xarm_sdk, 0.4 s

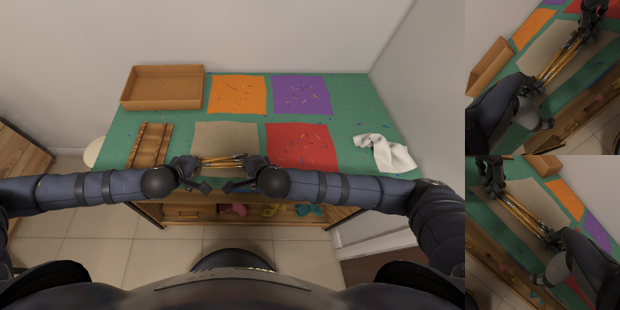R 406 -56 799, 1 0 -100, 98 20 1, 60, tips 15 10 124, 21 84 126, 4 84 125, -13 85 122, -28 87 109. L 406 128 799, 1 -1 -100, -98 21 -2, 60, tips 15 -10 125, 21 -84 125, 4 -85 126, -13 -85 121, -28 -87 109. Base. Head 0 58. Camera 119 0 1404, 53 0 -85, 0 -100 0
right.set_servo_cartesian([406.4, -56.3, 799.2, 179.2, 0.2, 101.7])
right.set_gripper_position(529)
right.move_thumb(15.0, 9.6, 124.3)
right.move_index(20.9, 84.1, 125.5)
right.move_middle(4.1, 84.5, 125.3)
right.move_ring(-12.8, 85.3, 121.7)
right.move_little(-27.8, 86.9, 109.4)
left.set_servo_cartesian([405.6, 127.9, 798.6, -179.1, -0.2, -102.1])
left.set_gripper_position(528)
left.move_thumb(14.9, -9.8, 124.7)
left.move_index(20.8, -84.5, 125.5)
left.move_middle(4.3, -84.5, 125.6)
left.move_ring(-12.8, -85.4, 121.3)
left.move_little(-27.8, -87.2, 109.3)
base.move(0.0, 0.0, 0.0)
head.move(0.1, 58.1)

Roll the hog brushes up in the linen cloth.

right.set_servo_cartesian([421.1, -56.1, 797.7, 179.2, 0.2, 101.6])
right.set_gripper_position(525)
right.move_thumb(14.6, 9.6, 124.0)
right.move_index(20.9, 84.3, 125.5)
right.move_middle(4.1, 84.3, 125.3)
right.move_ring(-12.8, 85.1, 121.7)
right.move_little(-27.8, 86.8, 109.4)
left.set_servo_cartesian([421.1, 127.8, 797.5, -179.1, -0.2, -102.1])
left.move_thumb(14.9, -9.5, 124.7)
left.move_index(20.8, -84.8, 125.5)
left.move_middle(4.3, -84.1, 125.7)
left.move_ring(-12.8, -85.2, 121.3)
left.move_little(-27.8, -88.2, 109.5)
head.move(0.2, 58.0)
